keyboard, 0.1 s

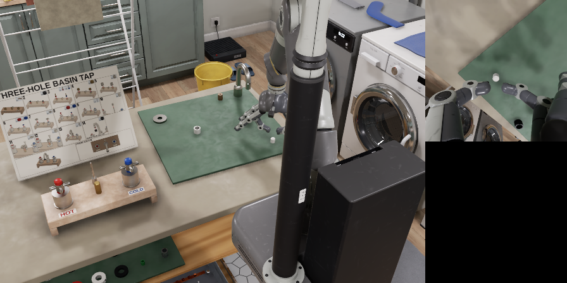R 200 998 1346, 0 100 0, -95 0 32, 20, tips 0 -23 158, 30 124 157, 0 21 160, -30 125 157. Base. Camera 1054, -1 61 79, 100 2 0

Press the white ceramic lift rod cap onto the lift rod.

> a1 f8
